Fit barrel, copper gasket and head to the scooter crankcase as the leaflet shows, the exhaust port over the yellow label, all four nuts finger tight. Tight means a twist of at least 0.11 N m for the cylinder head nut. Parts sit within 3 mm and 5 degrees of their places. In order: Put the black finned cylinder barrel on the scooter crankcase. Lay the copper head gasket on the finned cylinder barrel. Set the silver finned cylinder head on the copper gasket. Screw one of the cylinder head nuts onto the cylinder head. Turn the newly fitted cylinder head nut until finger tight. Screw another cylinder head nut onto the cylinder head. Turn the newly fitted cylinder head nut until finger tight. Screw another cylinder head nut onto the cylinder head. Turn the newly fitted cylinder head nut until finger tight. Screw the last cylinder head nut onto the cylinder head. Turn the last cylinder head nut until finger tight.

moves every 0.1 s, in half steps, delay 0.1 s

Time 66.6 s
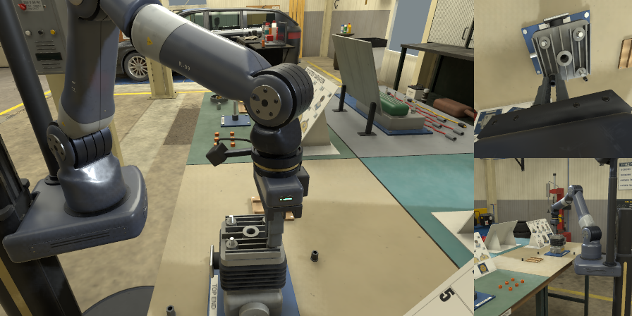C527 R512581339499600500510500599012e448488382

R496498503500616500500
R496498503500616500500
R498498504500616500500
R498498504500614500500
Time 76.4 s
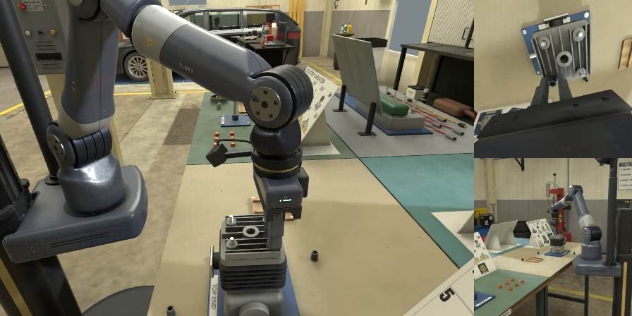C527 R512581339499600500468500595020e448488382

R498500499500388500500
R497500501500386500500
R499498502500386500500
R499498502500388500500
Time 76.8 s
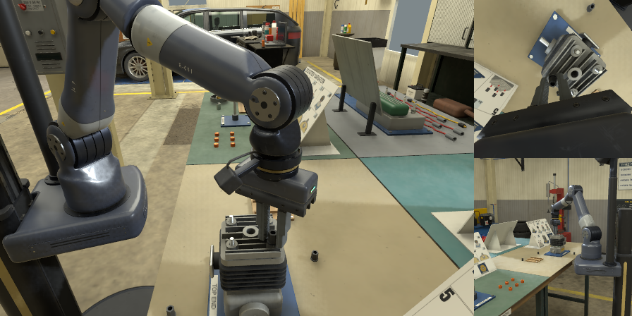C527 R512581339499600500407499536020e448488382

R500500500500412500500
R498500499500438500479
R497498501500464500500
R497498501500484500500
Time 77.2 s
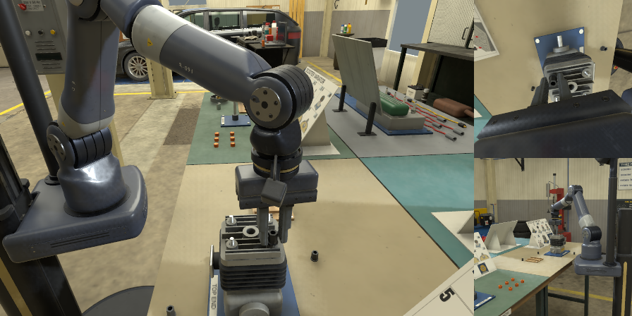C527 R512581339499600500403500476013e448488382

hold
hold
hold
hold
R499498502500530500500
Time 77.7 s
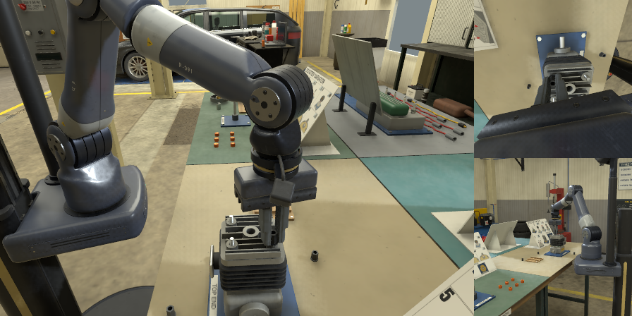C527 R512581339499600500403499474012e448488382

R499498502500562500500
R499498502498588499500
R499498502498606499500
R497498501500616500500
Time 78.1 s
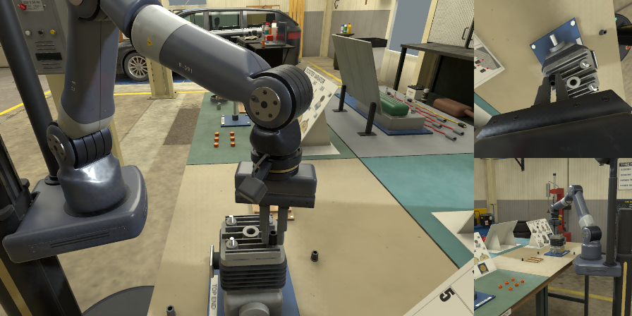C527 R512581339499600500411500546012e448488382

R497498501500616500500
R497498501500618500500
R497498501500616500500
R497498501500618500500
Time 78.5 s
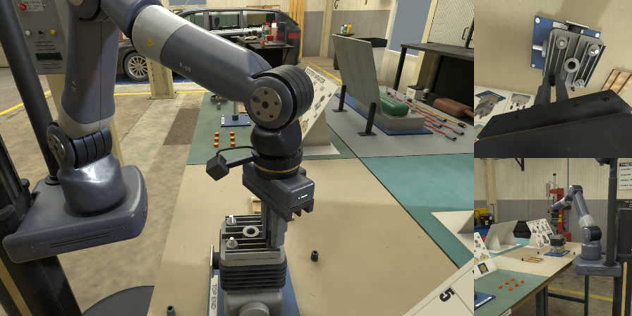C527 R513582339499600500469500595012e448488382

R497498501500620500500
R496498503500618500500
R496498503500616500500
R496498503500618500500
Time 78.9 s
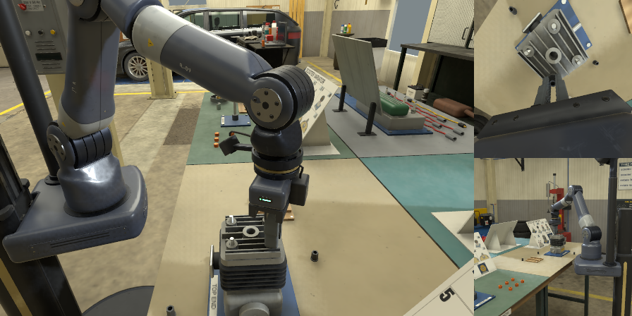C527 R512582339499600501555500584012e448488382

R496498503500618500500
R498498504500618500500
R498498504500616500500
R498498504500602500500
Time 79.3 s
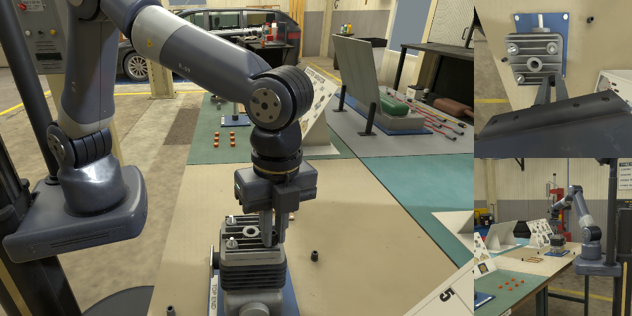C527 R512582339499600501599500511012e448488381

R498498504500590500500
R498498504500574500500
R498498504500562500500
R498498504500550500500
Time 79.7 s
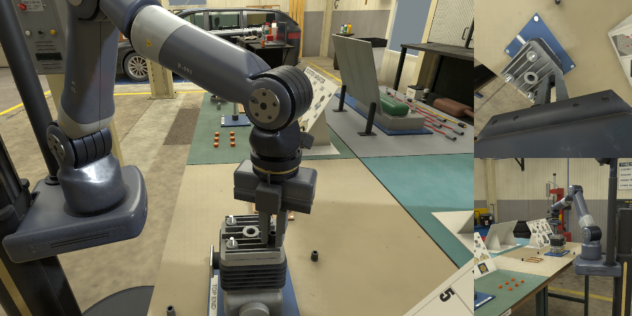C527 R512582339500600501586501450012e448488382

R498498504500540500500
R498498504500532500500
R498498504500524500500
R498498504500514500500
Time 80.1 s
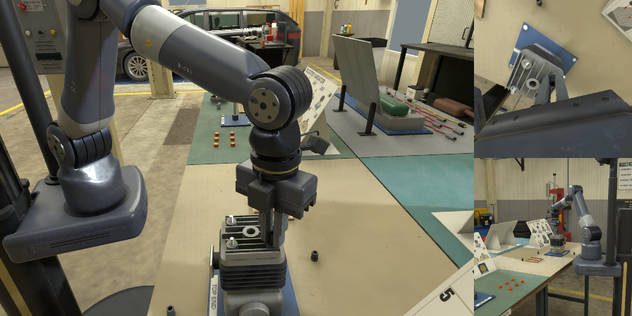C527 R512582339500600501574501433012e448488382

hold
hold
R499498502500500500512
hold
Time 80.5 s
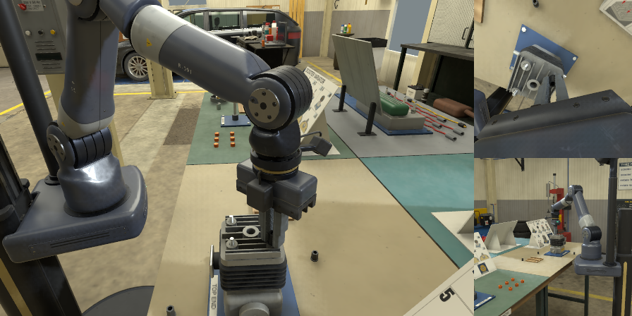C527 R512582339500600501573501432012e448488382

hold
R499500502
R499498502
R499486502
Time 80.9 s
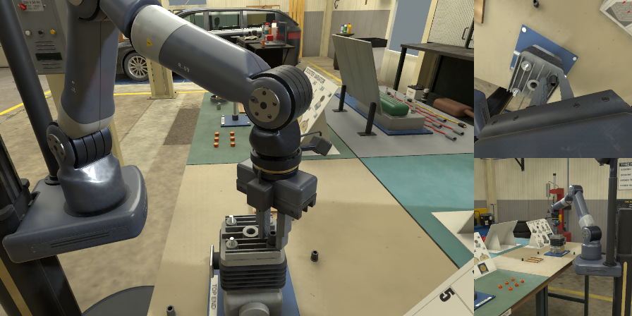C527 R512581339500600501573501432024e448488382

R501472503500498500506
R503454515500486500500
R509444534500470500500
R520458566500446500500
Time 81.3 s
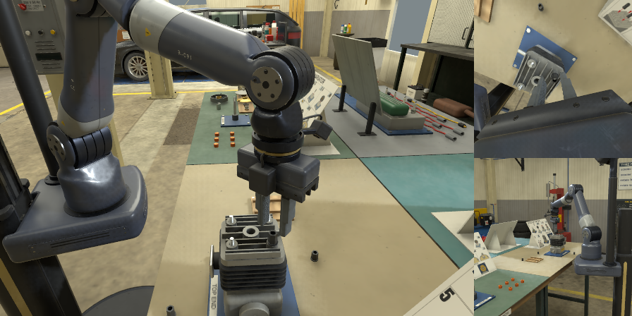C527 R514571345500600500584500445030e446486385

R527480591500422500500
R530496599500414500500
R531506597500414500500
R530518594500412500500
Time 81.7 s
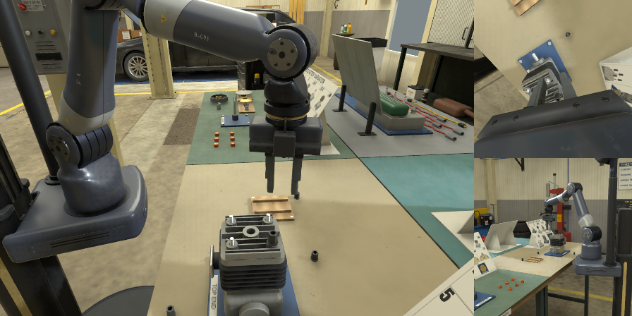C527 R521571366500600500600500507030e446484393

R527532591502412501500
R526546585502412501500
R526554584500412500500
R526560584500412500500
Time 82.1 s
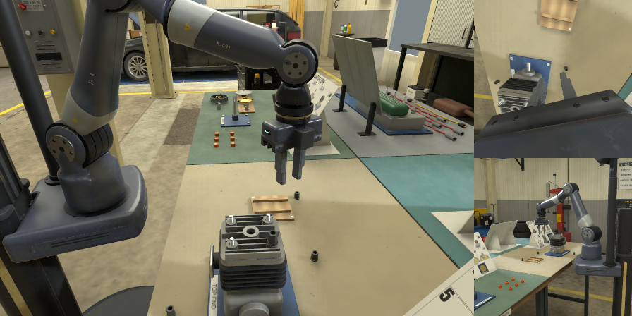C527 R527581383499600500578501562030e452486400

R525560583501412498500
R525560583503412499500
R526558581500414500500
R527558582500412500500
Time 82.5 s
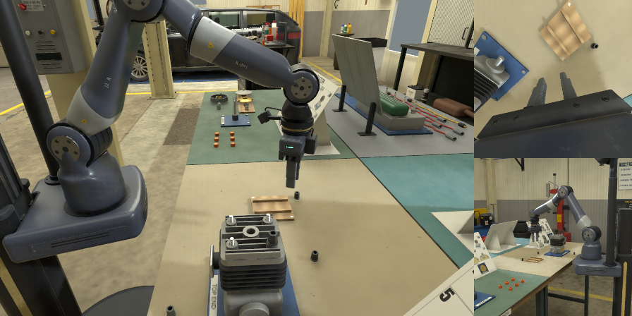C527 R533594401499600499523501597030e461492406

R526558584500412500500
R525558583501412498500
R524558580500414500500
R522550570500424500500
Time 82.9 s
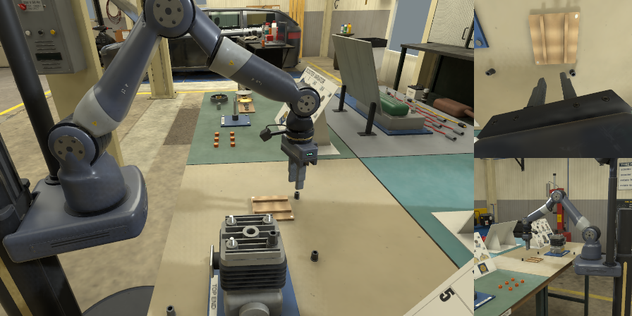C527 R539609422499600499450501587030e470500415

R519542559502438501500
R511526540503458499500
R506516523501474498500
R502506510501488498500
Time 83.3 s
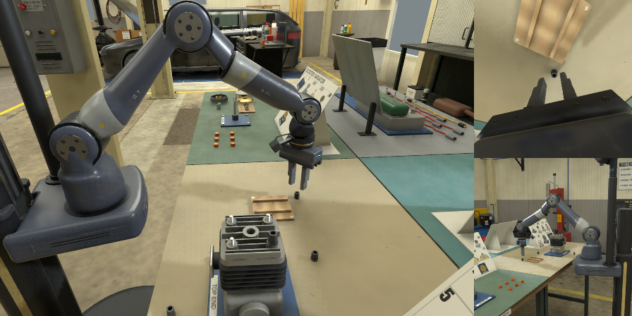C527 R542614429499600499428500570030e475506420

R499502502
R498498499500500500500
hold
hold
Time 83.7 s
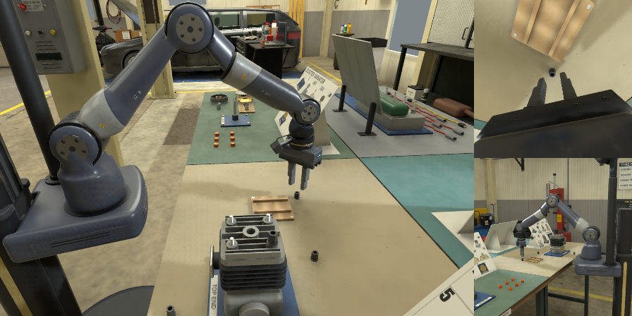C527 R542615430499600499427500569030e475506420

hold
hold
hold
R497498496
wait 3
R498498499500510500500
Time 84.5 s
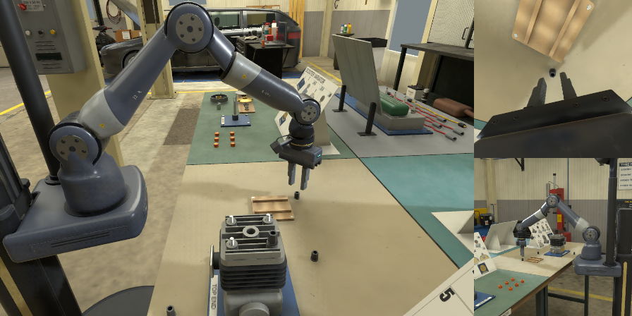C527 R542615429499600499427500569030e475506420

R498498499500524500500
R499498497500544500500
R499498497500562500500
R499498497500570500500
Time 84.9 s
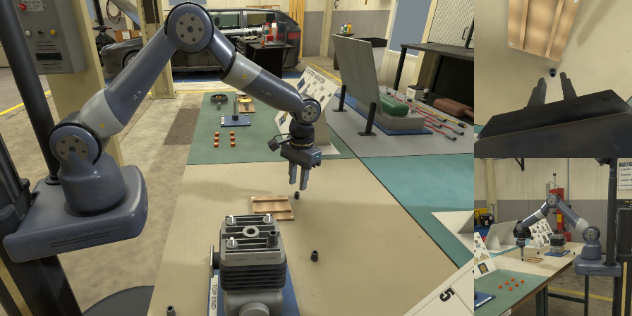C527 R542615429499600499459500591030e475506420

R498498499500574500500
R498498499501572498500
R499498497501566498500
R497498496500550500500
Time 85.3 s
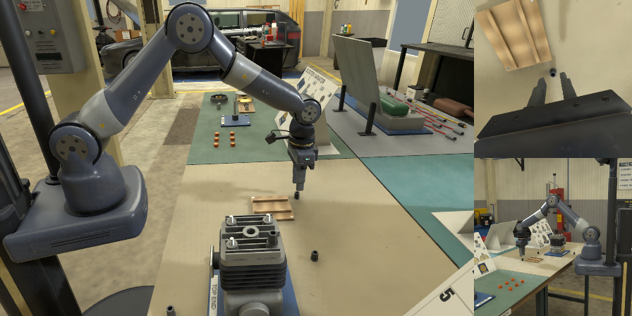C527 R542614429499600500509500600030e475506420

R498498499500532500500
R498498499500516500500
hold
hold
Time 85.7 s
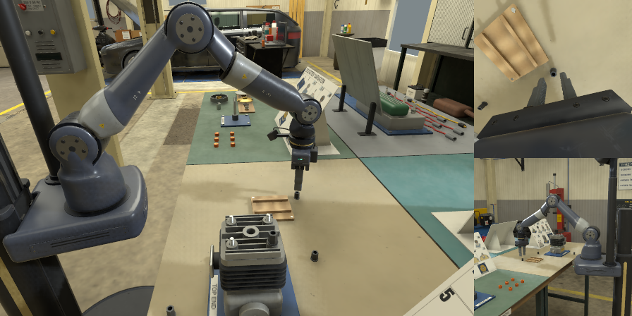C527 R542614429499600500520501598030e475506420

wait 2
R498506499
R498516499502500501500
R498530499
R500536500
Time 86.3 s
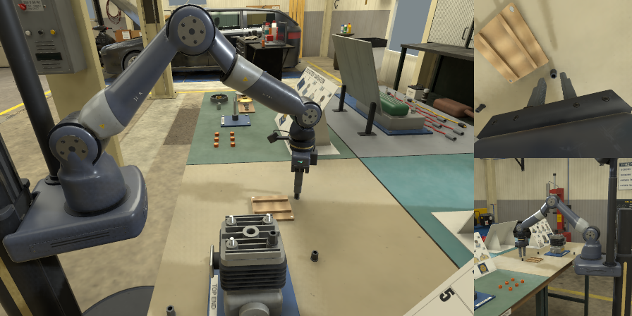C527 R542618429498600500520500598030e476508420

R500534500501500498500
R498520499
R496510498
hold
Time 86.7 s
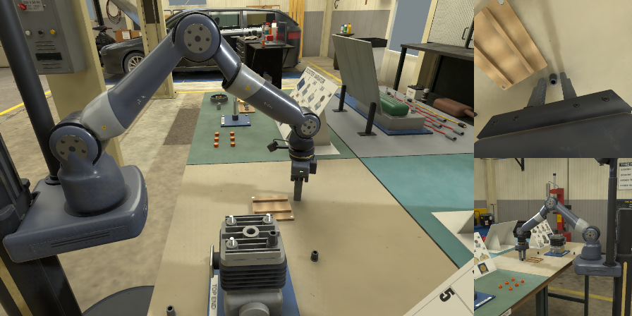C527 R542624429499600501520500598030e478510420

hold
R500498500500500500477
hold
R498498499
hold
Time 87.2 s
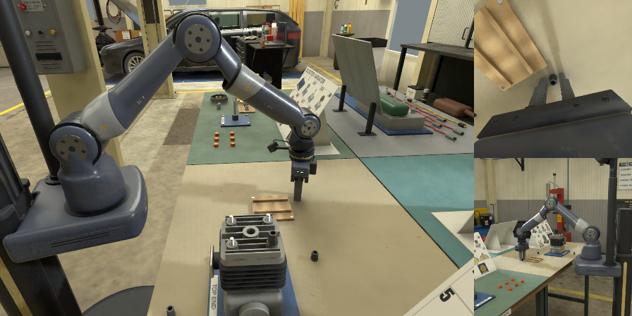C527 R542624429499600501520500598017e479511420

hold
hold
R498498499500500500495
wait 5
R498486499
R496472495500496500500
